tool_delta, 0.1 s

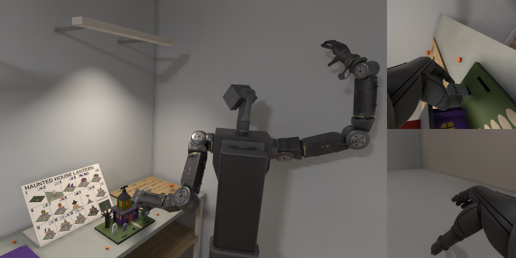R 622 -142 1181, -16 6 99, -45 -89 -2, 81, tips 13 -10 103, 18 89 104, 3 90 105, -11 90 102, -24 88 86. L -232 770 1238, -32 91 27, -57 4 -82, 13, tips 13 -21 105, 12 -58 105, 5 -37 56, -8 -34 50, -18 -34 45. Base. Camera 818, 1 21 98, 100 -6 0

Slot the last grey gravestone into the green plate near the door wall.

R500500500500500500500i500500500m500500500r500500500l500500500 L502500507500499501487t500493499i501507499m500500500r500500500l500500500 B500500500
